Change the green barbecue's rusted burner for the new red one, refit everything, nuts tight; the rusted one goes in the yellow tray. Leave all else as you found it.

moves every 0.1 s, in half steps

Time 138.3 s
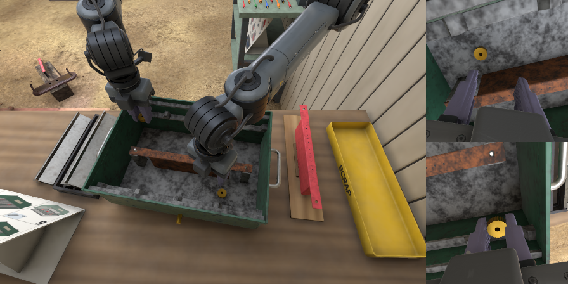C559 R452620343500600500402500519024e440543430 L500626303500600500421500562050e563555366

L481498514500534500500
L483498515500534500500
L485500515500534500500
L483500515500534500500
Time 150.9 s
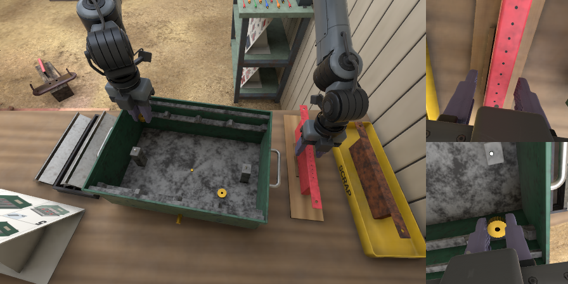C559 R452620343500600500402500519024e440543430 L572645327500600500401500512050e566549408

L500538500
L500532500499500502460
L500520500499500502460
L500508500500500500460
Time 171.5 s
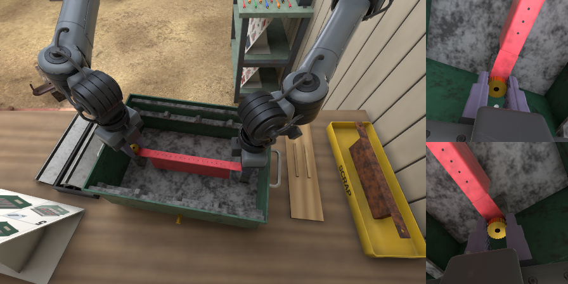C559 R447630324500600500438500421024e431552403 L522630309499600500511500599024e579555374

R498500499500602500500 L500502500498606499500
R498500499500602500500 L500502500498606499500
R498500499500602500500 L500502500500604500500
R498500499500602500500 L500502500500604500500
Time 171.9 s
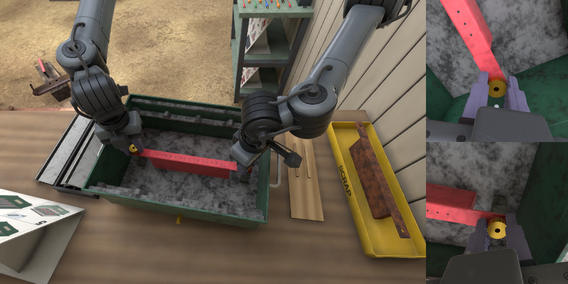C559 R446630323500600500402500479024e440552409 L522630310500600501572500569024e582554365

R500500500500602500500 L500502500498606499500
R500500500500602500500 L501502498498606499500
R500500500500600500500 L500502500500604500500
R500500500500600500500 L500502500500604500500e522478440
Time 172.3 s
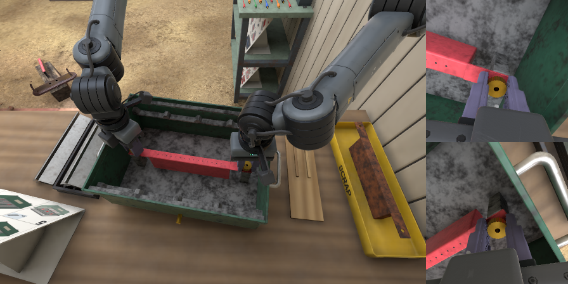C559 R446630324500600500422500563024e446552411 L523630310500600500599500488024e587550350

R500500500500602500500 L500502500500606500500
R500500500500602500500 L500504500500606500500
R500500500500600500500 L500504500500604500500
R500500500500600500500 L500504500500604500500e510476454
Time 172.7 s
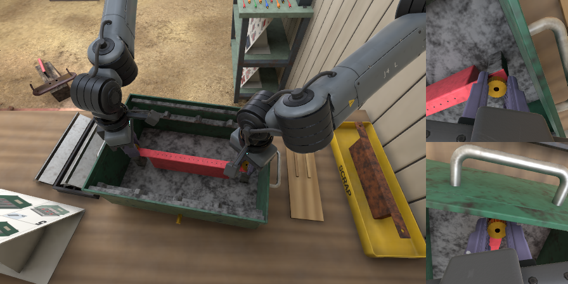C559 R446630324500600500490500600024e451552411 L523630310500600500561500420024e591545338

R500500500500602500500 L500504500500606500500
R500500500500602500500 L500504500500604500500
R500502500500596500510 L500504500500598500510
R500502500500564500500 L500504500500568500500
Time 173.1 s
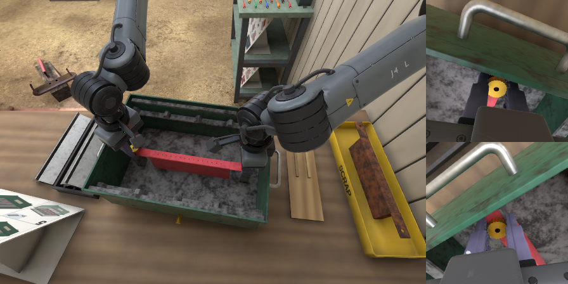C559 R446630324500600500560500580024e457553407 L523630309500600500492500400024e592539328

R500502500500528500500 L500504500500532500500
R500502500500510500500 L500504500500512500500e499502502
R500500500500494500500 L500498500500498500500
R501500498500454500500 L499498502500458500500
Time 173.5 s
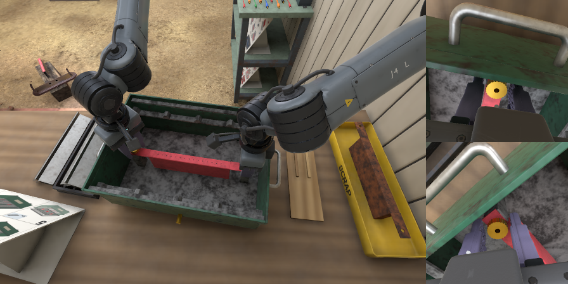C559 R446630324500600500560500580034e458553407 L523631309500600500490500401034e592539328

R500500500500416500500 L498500499500416500500
R499500502500400500500 L499500502500400500500
R500500500498396499500 L500500500500398500500e495526548
R501500498499398497500 L500500500500398500500
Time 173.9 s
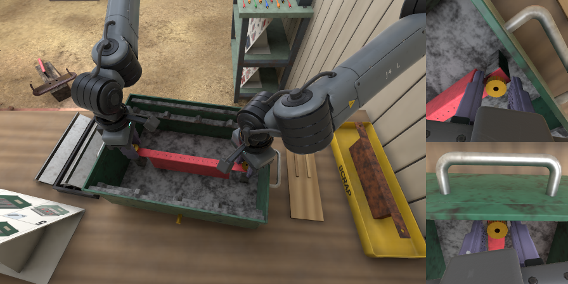C559 R446630324500600500488500599034e452552410 L523631309500600501561501421034e592543336

R500500500501398498500 L501500503500398500500
R500498500500398500500 L500500500498398499500
R500500500500398500500 L500500500498398499500e484526556
R500500500500398500500 L498500499500398500500
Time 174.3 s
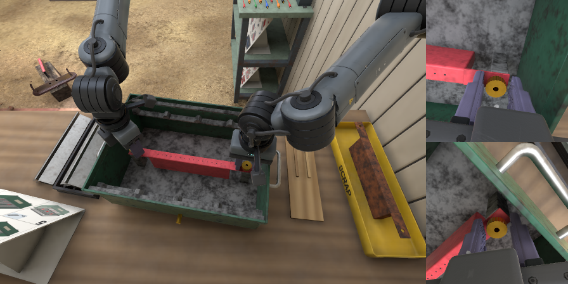C559 R446630324500600500427500569034e447552411 L523631310500600500598500478034e589549347

R500500500500400500500 L500500500500398500500
R501500498500400500500e473502491 L501500498500398500500
R500500500501398498500 L500500500500398500500
R500500500501398498500 L500500500498398499500
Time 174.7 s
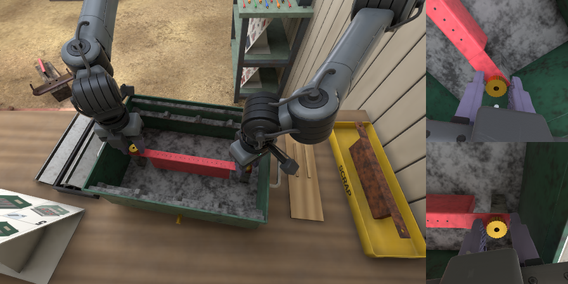C559 R446630324500600500400500496034e441552410 L523631309499600501584500554034e584553360

R502500501501398498500 L500500500498398499500
R500500500500398500500e462500478 L500500500500398500500
R498500499500400500500 L498498499500400500500
R498500499500400500500 L498498499500400500500
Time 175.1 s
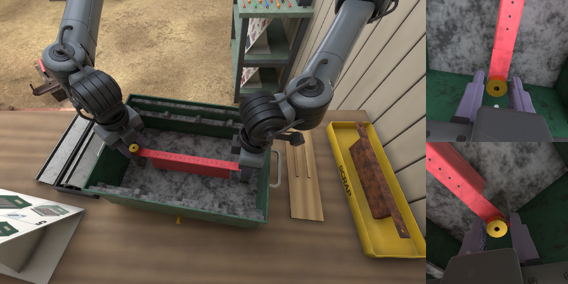C559 R446630324500600500440500420034e433552406 L522630309499600500510500599034e580555371

R502500501501400498500 L500500500500400500500
R500500500501398498500 L500500500498398499500
R500500500500398500500 L500500500498398499500
R500500500500400500500 L500500500500400500500
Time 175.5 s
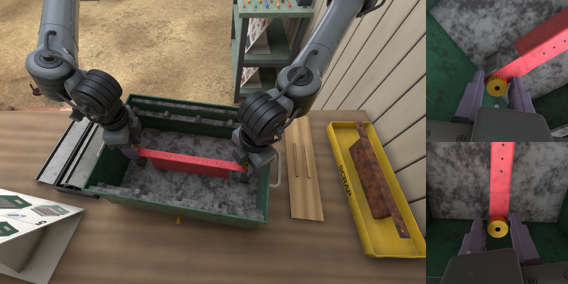C559 R446630324500600500515500401034e420550398 L523630310500600500436500577034e578555378

R500500500502400501500 L500498500500400500500
R501500498500398500500 L500498500500398500500
R500500500501398498500e449476460 L500500500500398500500
R497500501501400498500 L498500499501400498500
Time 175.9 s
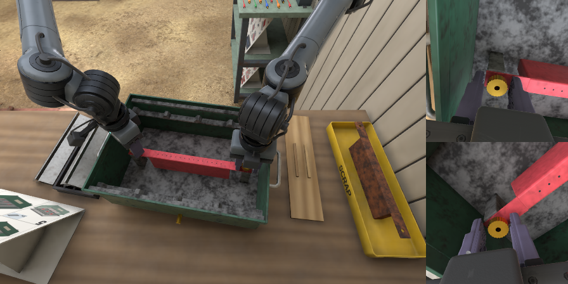C559 R446630324500600500581500441034e407545388 L523630310499600500400499509034e574555381

R500500500500398500500 L500500500501398498500
R501498498500398500500 L500500500498398499500
R502500501500398500500e471480464 L499500502498400499500
R500500500500400500500 L500500500500400500500
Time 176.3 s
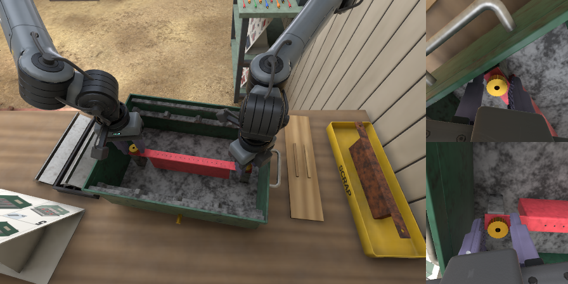C559 R446630324499600500599501516034e398540380 L523630310500600500424500435034e570555383

R500500500501398498500 L501500498500398500500
R499498497500398500500 L501500498500398500500
R500498500500398500500e484480472 L500500500500398500500
R502500501500398500500 L501500503501400498500
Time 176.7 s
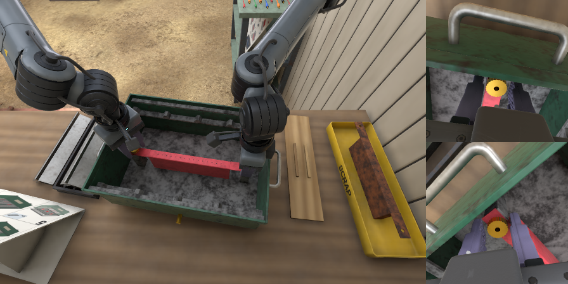C559 R446630324500600500566500575034e393535372 L523630309499600500483500401034e562555383

R500500500500404500466 L500500500501406498466
R499500497500436500500 L500500500501436498500
R500500500501470498500 L500498500500472500500
L502500501500492500500
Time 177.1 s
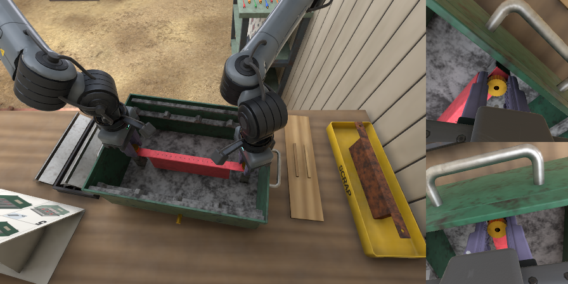C559 R446630324500600500520500598025e391532368 L523630309500600500533500406025e555554383

hold
hold
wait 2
R500500500500544500500 L502500501501544498500
R500500500500588500500e515520528 L502500501500588500500
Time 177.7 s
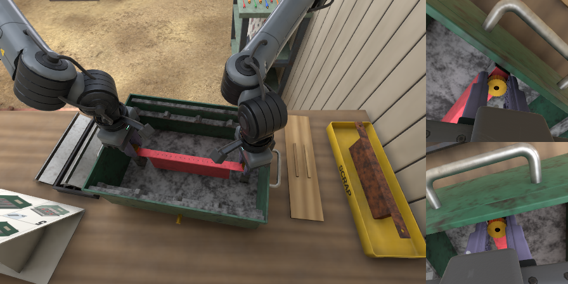C559 R446630324500600500534500594024e392532369 L523630309500600500520500402024e557554383

R500500500500602500500 L502500501500602500500
R500500500500602500500 L502500501498604499500
R500500500500602500500 L502500501498604499500
R500500500500602500500e525524534 L502500501499604497500
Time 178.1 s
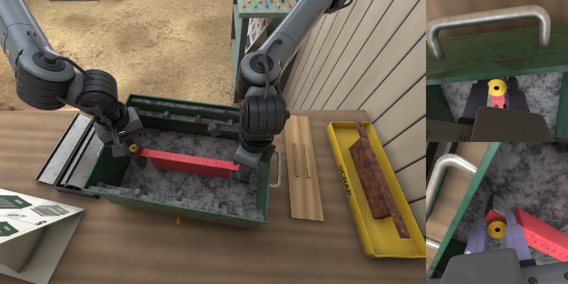C559 R446630324500600500591500542024e395537376 L523630309500600500444500417024e566555383

R500500500500602500500 L502500501498604499500
R500500500500602500500 L502500501500604500500
R500500500500602500500 L502500501500604500500
R500500500500602500500e541526538 L502500501500604500500
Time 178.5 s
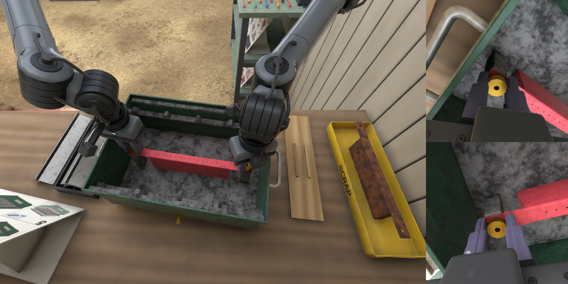C559 R446630324500600500594500466024e402542383 L523630309500600500402500481024e572555382

R498500499500604500500 L502500501500604500500
R498500499500602500500 L502500501500602500500
R498500499500602500500e554524542 L502500501500602500500
R498500499500602500500 L502500501498604499500
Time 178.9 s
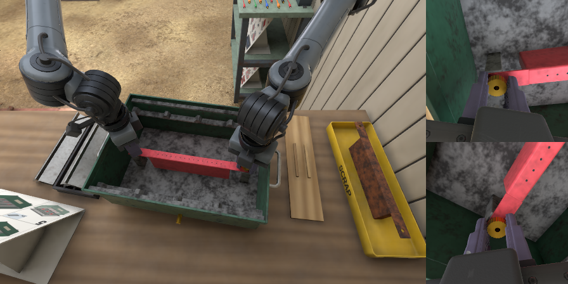C559 R446630324500600500541500409024e413548393 L522630309499600500417500556024e576555380

R498500499500602500500 L502500501498604499500
R498500499500602500500 L502500501501604498500
R497500501500602500500 L502500501501604498500
R497500501500602500500 L502500501498604499500
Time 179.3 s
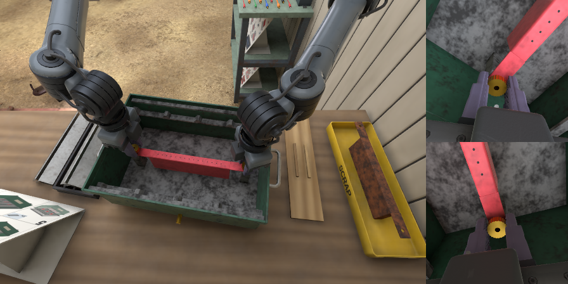C559 R446630324500600500464500407024e427552401 L522630309499600500482500598024e578555376

R497500501500602500500 L502500501498604499500
R499500502500602500500 L502500501498604499500
R499500502500602500500 L502500501499604497500
R499500502500602500500 L502502501498604499500
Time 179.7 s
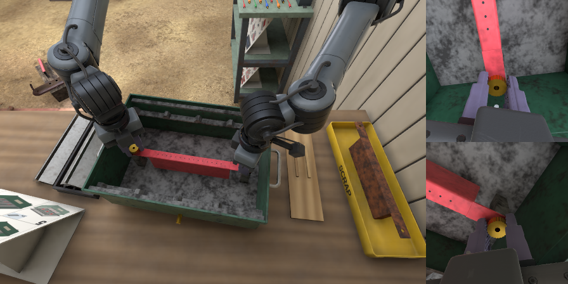C559 R446630324500600500408500461024e437552408 L522630309500600500558500582024e581555367

R499500502500602500500 L502502501500604500500
R499500502500602500500 L500500500500604500500
R499500502500600500500 L500502500498604499500
R499500502500600500500 L500502500498604499500
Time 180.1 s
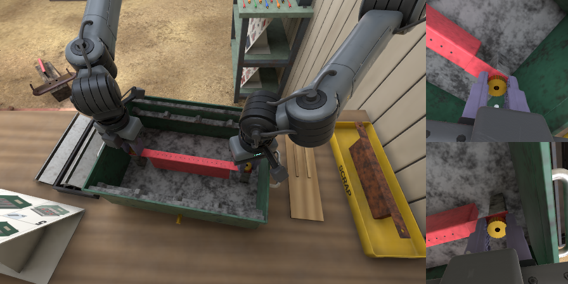C559 R446630324500600500407500538024e444552411 L522630310500600500599500516024e586551354

R499502502500602500500 L502502501500604500500
R499502502500602500500 L502502501500604500500e518476445
R499502502500602500500 L502502501500604500500
R499502502500602500500 L500502500500604500500
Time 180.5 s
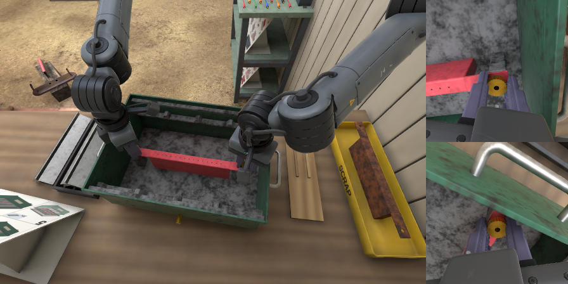C559 R446630324500600500462500593024e449552411 L523630310500600500581500441024e591546341

R499502502500602500500 L500502500500604500500e508476454
R500502500500602500500 L500502500500604500500
R500502500500600500500 L500502500500604500500
R500502500500594500510 L502502501498598499510
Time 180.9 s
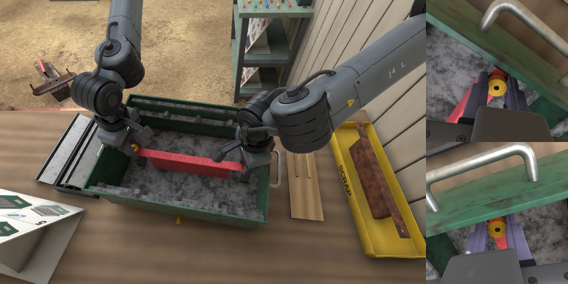C559 R446630324500600500539500592024e455552409 L523630309500600500514500401024e592540331

R500502500500564500500 L502502501498566499500
R500502500500528500500 L502502501500530500500
R500502500500508500500 L500500500500510500500
R500502500500494500500 L498498499500494500500
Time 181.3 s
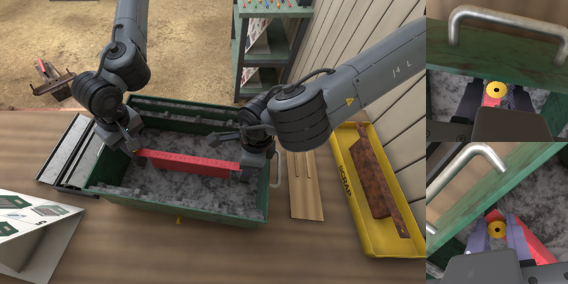C559 R446630324500600500566500576024e458553407 L523631310500600500483500401034e592538327

R500502500500454500500 L497500501500456500500e497514523
R500502500500414500500 L497500501500418500500
R500502500500398500500 L498500504500402500500
R500500500500394500500 L500500500500398500500
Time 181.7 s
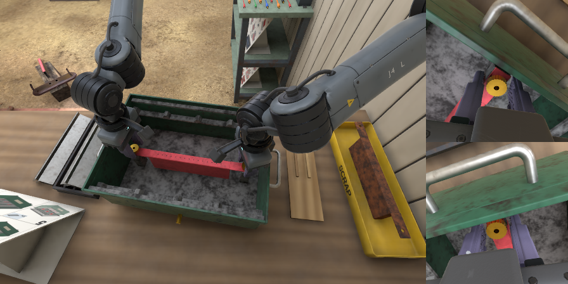C559 R446630324500600500520500598034e454552410 L523630310500600500535500406034e592542333

R501498498498394499500 L500500500500396500500e493528549
R501500498498396499500 L500500500500398500500
R501500498500396500500 L499502502500398500500
R501500498500398500500 L501500498498398499500
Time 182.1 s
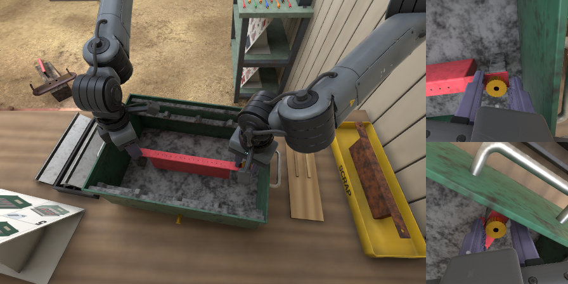C559 R446630324499600500442500582034e448552411 L523630310500600501591501459034e590547344

R501500498500398500500 L500500500498398499500e480526559
R500500500501398498500 L500500500500398500500
R500500500501398498500 L499500502500398500500
R503500499500400500500e469500487 L501500498500398500500
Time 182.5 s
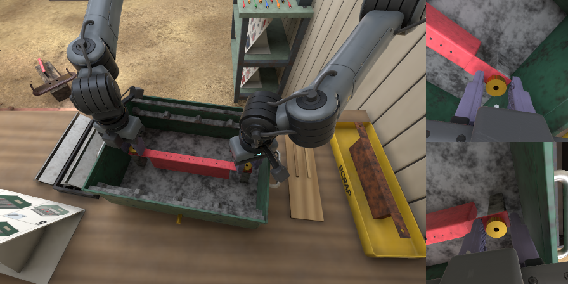C559 R446630324500600500401500516034e443552411 L523630309499600500593500537034e585553357

R500500500500400500500 L500502500500398500500
R498500499500398500500 L498500499498398499500
R500500500500398500500 L500498500499400497500
R500500500501400498500 L500500500500400500500
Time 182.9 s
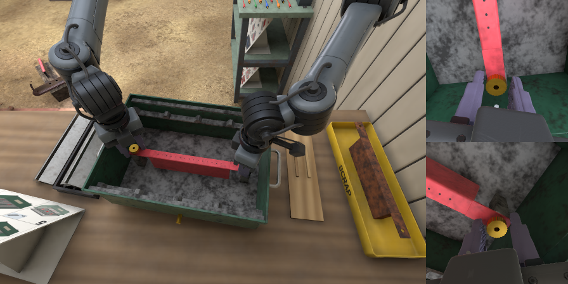C559 R446630324500600499419499441034e434552407 L523630310500600500539500592034e581555368

R500500500501400498500 L498500499500398500500
R502500501500398500500 L503500499498398499500
R500500500500398500500 L498500499498400499500
R500500500502400501500 L500500500500400500500
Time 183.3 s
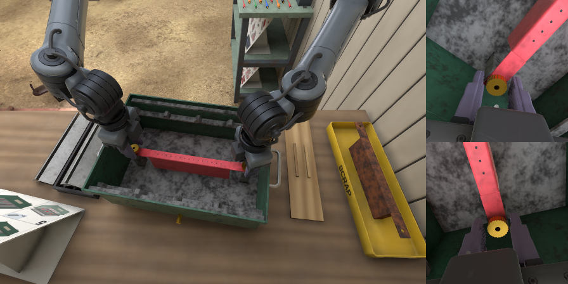C559 R446630324500600499486499401034e423551400 L523631310500600500462500592034e578555376

R500500500502400501500 L500500500500398500500
R500500500501398498500 L500500500498398499500
R500502500501398498500 L500500500498400499500
R500500500500400500500 L500500500500400500500
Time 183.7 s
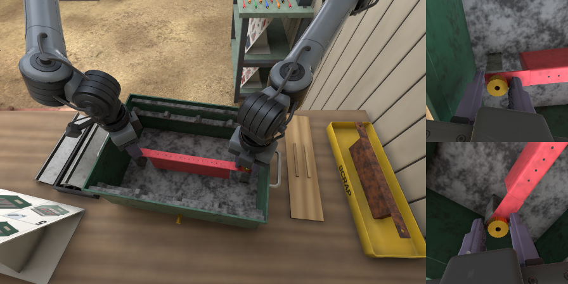C559 R446630324500600500560500420034e408546389 L523630309500600500407500538034e576555380

R500500500500400500500e458476461 L500500500500398500500
R498500499501398498500 L500500500500398500500
R500500500501398498500 L500500500500400500500
R501500498500398500500 L500500500500400500500
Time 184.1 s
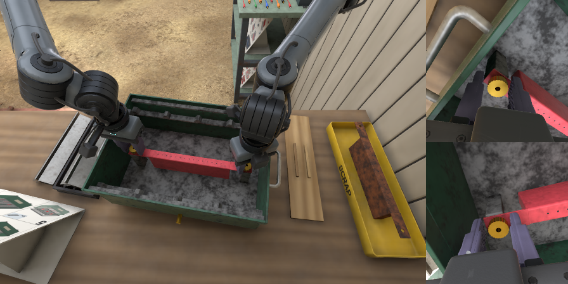C559 R446630324500600500599500487034e399540381 L523630309500600500408500460034e571555383

R500500500500400500500e478480469 L500500500501400498500
R500500500500398500500 L500500500501398498500
R500500500500398500500 L498500499498398499500
R501498498500398500500 L500500500498398499500
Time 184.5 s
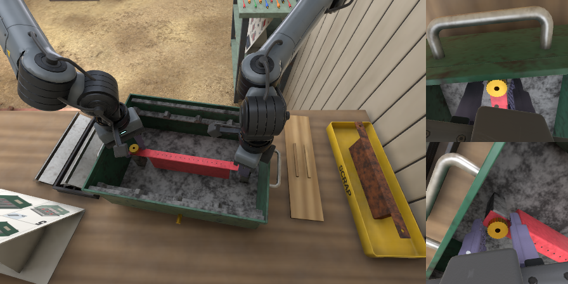C559 R446630324499600500585501553034e394536373 L523630309500600500455500411034e564555383

R500498500501398498500 L500500500500398500500
R500500500501404498466e488484478 L500500500501406498466
R500500500500436500500 L499500502501438498500
R502500501500470500500 L502500501500472500500
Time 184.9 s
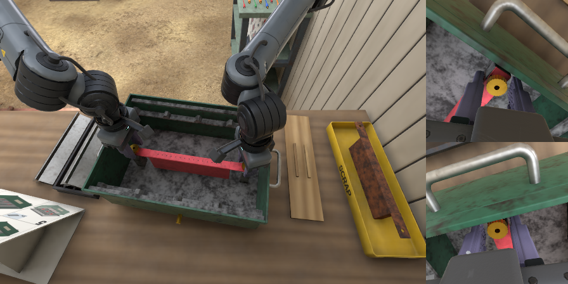C559 R446630324500600500524500597034e391532368 L522630310500600500529500404034e555554383

L502502501500492500500
hold
hold
hold
hold
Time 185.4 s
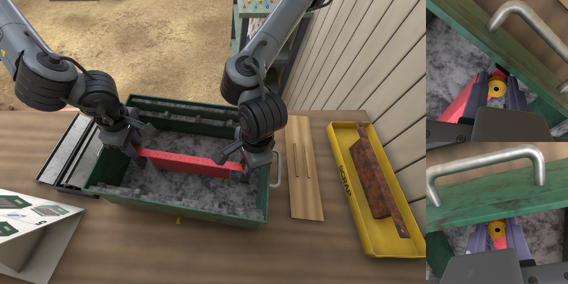C559 R446630324500600500520500598024e391532368 L523630310500600500533500406024e554554383

R500500500500544500500 L498500499500544500500
R500500500500588500500 L498500499500588500500
R500500500500602500500 L498500499500602500500
R500500500500604500500e519524534 L500500500500604500500
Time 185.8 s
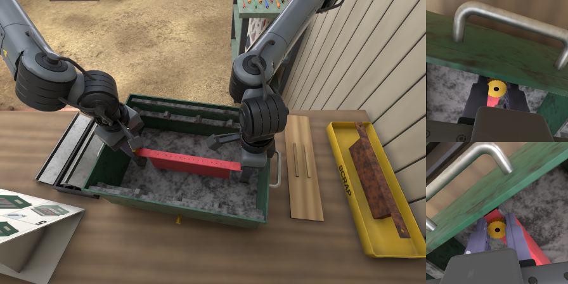C559 R446630324500600500560500580024e393534372 L523630309500600500490500400024e562555383

R500500500500604500500 L499500502500604500500
R500500500500602500500 L499500502500604500500
R500500500500604500500 L499500502498604499500
R500500500500604500500e531524536 L499500502498602499500
